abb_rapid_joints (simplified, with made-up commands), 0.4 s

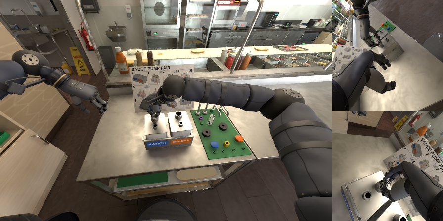R joints 89 19 -85 105 64 -67 46, 493 82 177, 1 1 -100, 71 71 1, 20, tips 15 28 124, 24 62 126, 6 63 126, -10 43 56, -22 42 51. L joints 98 76 -86 102 126 -82 -57, 441 322 232, -1 0 -100, -10 100 0, 44, tips 15 -17 124, 23 -76 126, 6 -77 125, -10 -40 66, -21 -39 59. Torso joints 647. Base. Camera 132 5 561, 71 4 -71, 6 -100 0
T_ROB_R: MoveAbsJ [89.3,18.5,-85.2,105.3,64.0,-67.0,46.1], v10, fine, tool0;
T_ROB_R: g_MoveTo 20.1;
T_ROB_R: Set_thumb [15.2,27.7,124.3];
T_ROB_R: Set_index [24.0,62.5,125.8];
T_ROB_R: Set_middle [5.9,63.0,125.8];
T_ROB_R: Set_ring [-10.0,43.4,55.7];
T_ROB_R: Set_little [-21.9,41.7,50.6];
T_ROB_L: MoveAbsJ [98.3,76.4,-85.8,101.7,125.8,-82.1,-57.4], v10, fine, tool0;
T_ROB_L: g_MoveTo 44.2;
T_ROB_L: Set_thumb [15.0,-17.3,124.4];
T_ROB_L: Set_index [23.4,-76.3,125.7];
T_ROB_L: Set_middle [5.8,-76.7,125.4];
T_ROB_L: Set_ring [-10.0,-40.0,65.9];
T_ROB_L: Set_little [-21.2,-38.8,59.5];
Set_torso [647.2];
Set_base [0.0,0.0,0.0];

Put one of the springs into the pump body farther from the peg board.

T_ROB_R: MoveAbsJ [89.5,18.5,-85.0,105.2,64.3,-67.2,46.0], v10, fine, tool0;
T_ROB_R: g_MoveTo 30.0;
T_ROB_R: Set_thumb [15.1,21.0,124.5];
T_ROB_R: Set_index [24.2,70.7,125.9];
T_ROB_R: Set_middle [6.0,70.8,126.0];
T_ROB_R: Set_ring [-10.1,43.0,56.6];
T_ROB_R: Set_little [-21.2,40.9,51.3];
T_ROB_L: g_MoveTo 44.1;
T_ROB_L: Set_thumb [15.0,-16.7,124.4];
T_ROB_L: Set_index [23.4,-76.4,125.7];
T_ROB_L: Set_middle [5.8,-76.5,125.4];
T_ROB_L: Set_ring [-10.1,-40.2,65.5];
T_ROB_L: Set_little [-21.5,-39.5,58.7];
